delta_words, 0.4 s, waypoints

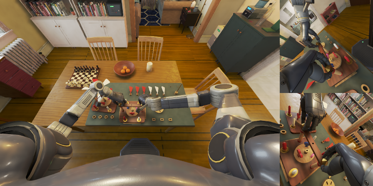R 21 682 317, -1 100 0, -49 -1 87, 21, tips 15 26 125, 24 62 126, 6 63 126, -10 40 66, -21 39 60. L -158 684 318, 0 100 0, -100 0 9, 23, tips 15 -27 125, 24 -64 125, 6 -64 126, -10 -40 66, -21 -39 60. Base. Head 0 58. Camera 871, 0 85 53, 100 0 0

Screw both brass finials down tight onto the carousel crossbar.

R down 1 near 1 tipaway 0 close 18t503528490i498487495m500489494r500500496l500500496 L right 0 close 18t501485496i499506498m500507497r500500497l501500498 B500500500
